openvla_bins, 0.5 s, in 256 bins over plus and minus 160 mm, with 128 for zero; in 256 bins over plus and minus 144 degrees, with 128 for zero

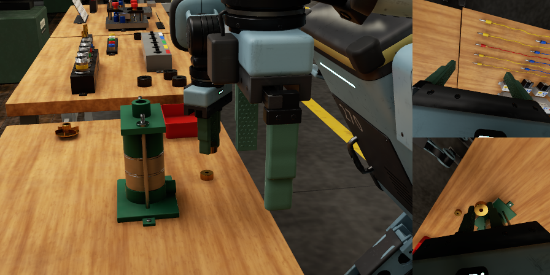R 6 12 993, 2 93 37, -45 34 -83, 28. L 48 22 459, 1 93 37, 13 36 -92, 110. Base. Camera 516, -1 -93 -37

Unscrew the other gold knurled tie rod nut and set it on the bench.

154 200 160 129 162 142 43 128 128 128 128 128 128 255 128 128 128
